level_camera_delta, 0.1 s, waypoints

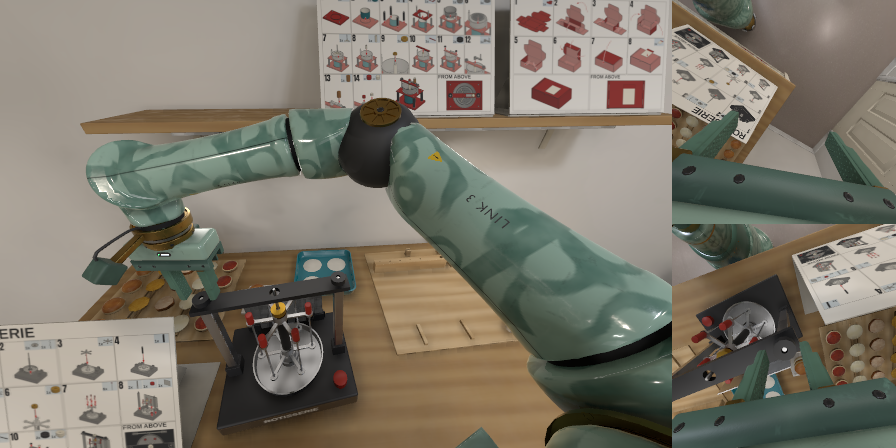R -239 314 261, 0 100 1, -100 0 -1, 40. L -722 192 45, 0 100 0, -91 0 -43, 110. Base. Head -25 34. Camera 1544, 0 55 83, 100 0 0

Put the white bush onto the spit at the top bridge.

R550479544499501500500 L500500500500501500500 B500500500 E496501
